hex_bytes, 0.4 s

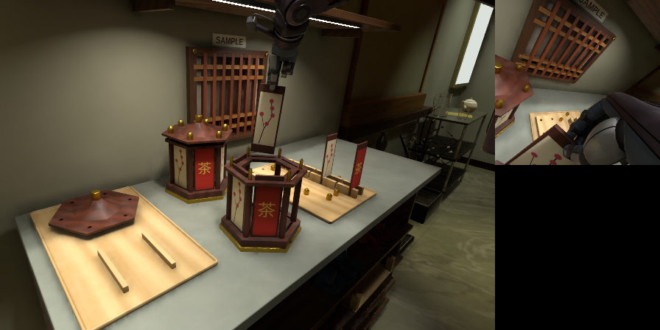R 67 84 739, -6 100 6, 6 -5 100, 0, tips 13 32 104, 20 45 105, 5 45 105, -9 35 47, -18 35 43. Base. Camera 446, 2 37 93, 100 -6 0

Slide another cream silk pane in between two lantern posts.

7F87E780F7F180B78EFFF800800800800800800800800800800800800800800800800800800
